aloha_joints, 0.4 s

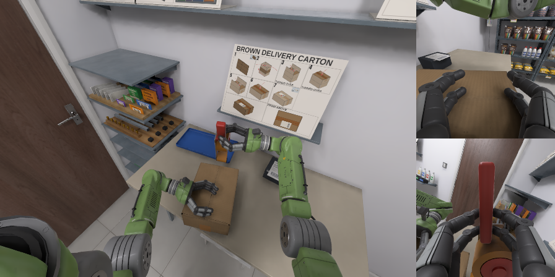R joints 0 19 39 44 122 -104 21, 621 52 335, 7 100 -1, 91 -6 40, 15, tips 19 -15 147, 18 17 147, -18 16 146, -18 -16 146. L joints 16 -20 76 21 123 -135 32, 439 62 140, -7 -97 -21, -100 7 0, 75, tips 19 46 147, 18 -45 146, -18 -45 146, -18 45 147. Torso joints 787. Base. Camera 113 15 789, 72 14 -68, 19 -98 0
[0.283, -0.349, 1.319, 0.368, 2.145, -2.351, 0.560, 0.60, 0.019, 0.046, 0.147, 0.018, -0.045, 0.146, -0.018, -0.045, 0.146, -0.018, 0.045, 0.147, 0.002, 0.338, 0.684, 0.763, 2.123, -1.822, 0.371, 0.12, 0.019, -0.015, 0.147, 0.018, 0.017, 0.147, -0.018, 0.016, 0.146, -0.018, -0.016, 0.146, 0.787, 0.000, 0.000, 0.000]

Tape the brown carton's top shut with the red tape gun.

[0.282, -0.341, 1.303, 0.368, 2.131, -2.345, 0.544, 0.60, 0.019, 0.046, 0.147, 0.018, -0.045, 0.146, -0.018, -0.052, 0.146, -0.018, 0.043, 0.147, 0.001, 0.337, 0.686, 0.766, 2.122, -1.820, 0.369, 0.00, 0.018, 0.010, 0.134, 0.018, -0.021, 0.125, -0.018, -0.018, 0.127, -0.018, 0.019, 0.127, 0.786, 0.000, 0.000, 0.000]
